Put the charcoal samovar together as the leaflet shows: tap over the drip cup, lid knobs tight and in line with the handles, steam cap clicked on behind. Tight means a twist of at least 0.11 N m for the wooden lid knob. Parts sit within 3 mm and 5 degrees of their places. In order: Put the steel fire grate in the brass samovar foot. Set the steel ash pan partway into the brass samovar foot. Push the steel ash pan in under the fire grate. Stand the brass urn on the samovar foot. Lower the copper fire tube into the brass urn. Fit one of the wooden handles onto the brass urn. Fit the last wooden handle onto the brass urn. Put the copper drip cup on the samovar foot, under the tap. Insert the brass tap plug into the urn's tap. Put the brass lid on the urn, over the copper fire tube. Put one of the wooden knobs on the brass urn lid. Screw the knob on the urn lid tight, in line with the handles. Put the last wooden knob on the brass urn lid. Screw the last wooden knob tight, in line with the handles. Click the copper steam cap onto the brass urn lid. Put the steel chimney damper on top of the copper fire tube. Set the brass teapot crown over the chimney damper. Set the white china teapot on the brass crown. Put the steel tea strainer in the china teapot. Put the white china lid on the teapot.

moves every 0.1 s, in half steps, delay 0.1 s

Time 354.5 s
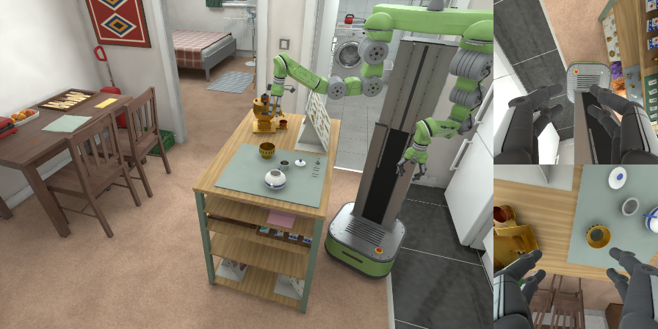C536 R530674598487599502493501400102t518441646i518559646m482558647r482441647e612643595 L691721517500600501419500559040t518528646i518472646m482472646r482528646e758674559

B523510530
B510505513
hold
hold
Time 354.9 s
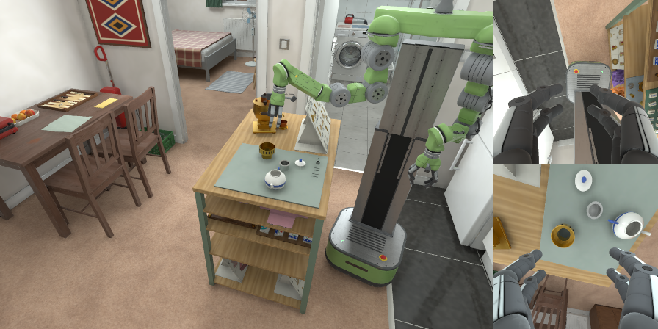C536 R529673577486599501500501400102t518441646i518559646m482558647r482441647e609643584 L695721508500600501415500553040t518528646i518472646m482472646r482528646e758674555

hold
hold
hold
hold
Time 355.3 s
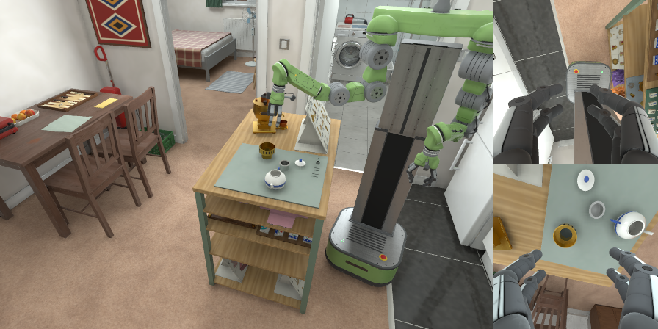C536 R529673580486599500500500400102t518441646i518559646m482558647r482441647e609643584 L695721510500600500415500553040t518528646i518472646m482472646r482528646e757675555

hold
hold
hold
R502522509500500498500 L503502503
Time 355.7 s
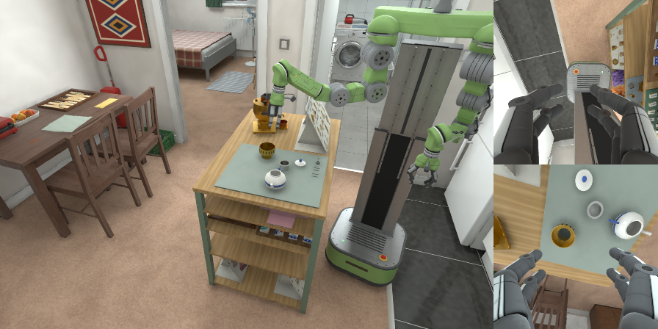C536 R529673579486599500500500400102t518441646i518559646m482558647r482441647e609643584 L695721509500600500415500553040t518528646i518472646m482472646r482528646e758675555

R497548512499502496500
R491578519499502494500
R488596526500502492500
R487608530500504490500
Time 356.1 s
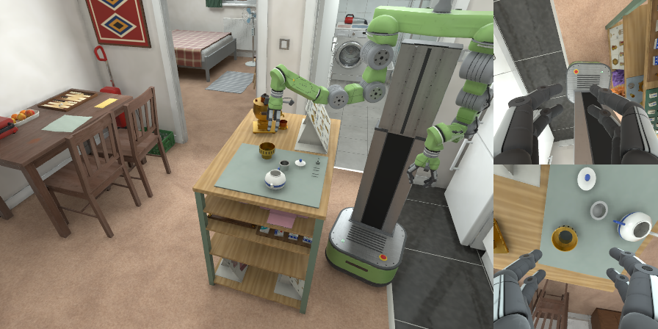C536 R527682581489599500499500400102t518441646i518559646m482558647r482441647e608647585 L695721509500600500415500553040t518528646i518472646m482472646r482528646e757675555

R488608532500504492500
R491598529499504494500
R494584525499502494500
R496562518499502496500
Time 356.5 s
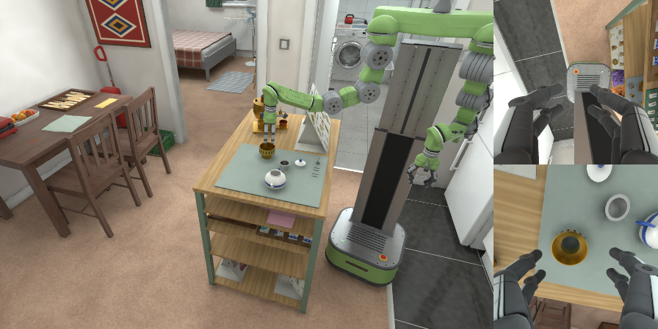C536 R524704587497600500496500400102t518441646i518559646m482558647r482441647e604655587 L695721509500600500415500553040t518528646i518472646m482472646r482528646e757675555

R497542512500502498500
R501520506
hold
hold
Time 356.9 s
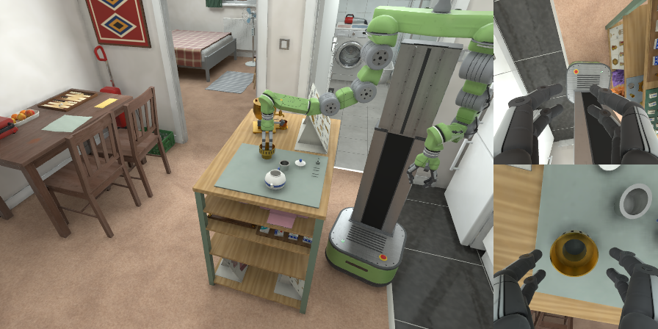C536 R523714589500600500495500400102t518441646i518559646m482558647r482441647e602657588 L695721509500600500415500553040t518528646i518472646m482472646r482528646e757675555

hold
hold
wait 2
R504500499
hold
